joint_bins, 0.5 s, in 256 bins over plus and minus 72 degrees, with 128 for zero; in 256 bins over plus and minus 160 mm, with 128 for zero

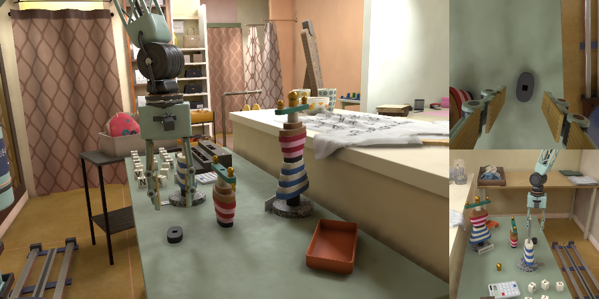R joints 39 54 105 1 21 -117, 627 -477 108, 0 0 -100, -98 22 0, 65. Torso joints 254. Base. Camera 503 -1323 416, 29 93 -22, 95 -31 -4

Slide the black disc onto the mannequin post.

128 132 127 129 124 129 95 128 128 128 128
